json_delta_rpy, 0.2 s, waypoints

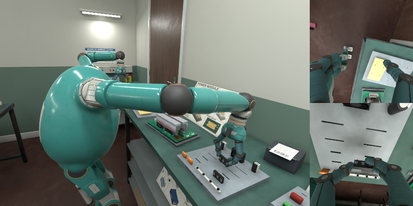R 471 -509 85, -18 0 -98, 17 -98 -3, 32, tips 0 -26 145, 12 16 144, -12 31 147. L 267 403 220, -1 0 -100, 99 15 -1, 105, tips 0 62 145, 12 -61 147, -12 -61 147. Base. Camera -19 -864 482, 41 86 -31, 91 -42 2

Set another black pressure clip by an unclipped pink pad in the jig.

{"right": {"position": {"x": 8.8, "y": 47.9, "z": 10.4}, "rotation": {"roll": 0.0, "pitch": 0.0, "yaw": 1.5}, "grip": 0.16, "thumb": {"thumb_x": 0.0, "thumb_y": 2.9, "thumb_z": -1.0}, "index": {"index_x": 0.0, "index_y": 3.7, "index_z": 0.9}, "middle": {"middle_x": 0.0, "middle_y": -11.4, "middle_z": -2.0}}, "left": {"position": {"x": 0.1, "y": 0.1, "z": -0.1}, "grip": 0.84, "thumb": {"thumb_x": 0.0, "thumb_y": -0.5, "thumb_z": -0.4}, "index": {"index_x": 0.0, "index_y": -0.4, "index_z": -0.1}, "middle": {"middle_x": 0.0, "middle_y": -0.4, "middle_z": -0.1}}}
